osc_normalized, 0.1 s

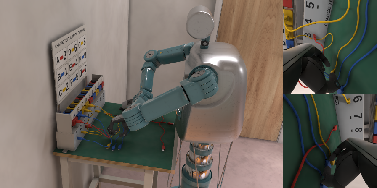R 439 -182 5, 0 -57 -82, 100 0 0, 10, tips 18 29 106, 18 65 108, 6 43 74. L 440 133 31, 1 58 -82, -100 1 0, 11, tips 18 -29 107, 17 -65 108, 6 -44 74. Base. Camera 155 1277 847, 13 -89 -43, -98 -17 5

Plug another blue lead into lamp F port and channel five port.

[-0.022, 0.000, -0.004, 0.000, 0.000, 0.000, 0.80, 0.000, 0.000, 0.000, 0.000, 0.000, 0.000, 0.000, 0.000, 0.000, 0.000, 0.000, 0.000, 0.000, 0.000, 0.000, 0.79, 0.000, 0.000, 0.000, 0.000, 0.000, 0.000, 0.000, 0.000, 0.000, 0.000, 0.000, 0.000]
